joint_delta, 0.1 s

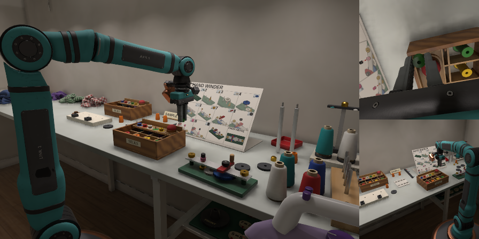R joints -5 -4 106 0 78 -106, 607 49 944, 0 -1 -100, -93 -36 0, 19. Base. Camera 62 -814 1220, 51 82 -26, 85 -53 -1

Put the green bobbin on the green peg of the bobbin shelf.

R426475528504498573481 B500500500
